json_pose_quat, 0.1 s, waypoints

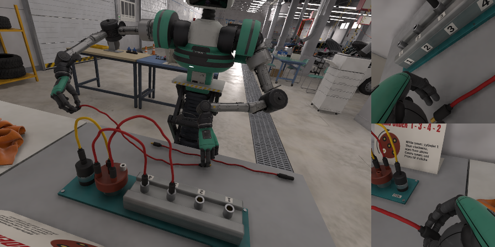R 438 -434 164, -9 53 -84, 100 2 -9, 13, tips 15 34 123, 24 61 125, 7 62 124, -11 43 55, -22 42 51. L 391 143 36, -5 16 -99, -94 -34 -1, 32, tips 15 -23 124, 24 -70 126, 6 -71 125, -10 -40 66, -21 -39 60. Base. Camera 989 176 523, -86 -19 -48, -28 95 11
{"right": {"position": [0.438, -0.434, 0.164], "rotation": [0.227, -0.680, -0.678, -0.163], "gripper": 0.013, "thumb": [0.015, 0.034, 0.123], "index": [0.024, 0.061, 0.125], "middle": [0.007, 0.062, 0.124], "ring": [-0.011, 0.043, 0.055], "little": [-0.022, 0.042, 0.051]}, "left": {"position": [0.391, 0.143, 0.036], "rotation": [0.053, -0.816, 0.571, 0.068], "gripper": 0.032, "thumb": [0.015, -0.023, 0.124], "index": [0.024, -0.070, 0.126], "middle": [0.006, -0.071, 0.125], "ring": [-0.010, -0.040, 0.066], "little": [-0.021, -0.039, 0.060]}, "base": [0.000, 0.000, 0.000]}

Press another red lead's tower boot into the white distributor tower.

{"right": {"rotation": [0.228, -0.679, -0.678, -0.163], "gripper": 0.000, "thumb": [0.015, 0.061, 0.111], "index": [0.021, 0.048, 0.119], "middle": [0.005, 0.049, 0.118], "ring": [-0.010, 0.042, 0.056]}, "left": {"position": [0.391, 0.144, 0.019], "rotation": [0.049, -0.819, 0.568, 0.061], "index": [0.024, -0.070, 0.125], "little": [-0.021, -0.039, 0.059]}, "base": [0.000, -0.001, 0.000]}
